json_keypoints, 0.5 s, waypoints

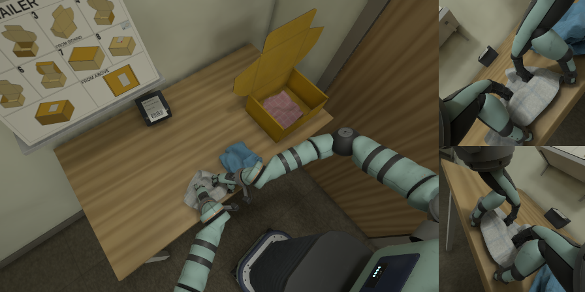R 520 1 17, -6 20 -98, 94 34 2, 54, tips 13 6 105, 18 73 106, 4 72 105. L 539 78 20, 2 -1 -100, -97 26 -2, 71, tips 13 3 104, 18 -81 105, 3 -81 105. Base. Camera 386 188 897, 28 -32 -91, -70 -71 3
{"right": {"points": [526.4, -23.6, 134.1, 484.9, -11.8, 16.2, 554.6, 13.4, 17.5], "thumb": [12.6, 5.8, 104.9], "index": [17.7, 73.2, 105.5], "middle": [3.5, 71.8, 105.4]}, "left": {"points": [537.1, 79.5, 139.7, 495.0, 90.2, 18.9, 582.9, 66.7, 20.5], "thumb": [12.8, 2.6, 104.0], "index": [17.9, -80.8, 105.4], "middle": [3.0, -81.2, 105.1]}, "base": [0.0, 0.0, 0.000]}

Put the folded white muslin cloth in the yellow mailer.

{"right": {"points": [523.9, -23.8, 158.4, 475.9, -16.6, 39.6, 561.6, 14.3, 41.8], "thumb": [12.6, -2.2, 104.9], "index": [17.7, 81.2, 105.5], "middle": [3.3, 83.0, 105.1]}, "left": {"points": [535.8, 80.4, 162.7, 495.2, 92.4, 41.5, 582.8, 67.5, 44.0], "thumb": [12.8, 2.8, 104.0], "index": [17.8, -80.8, 105.4], "middle": [3.1, -81.3, 105.0]}, "base": [-0.1, 0.1, 0.000]}
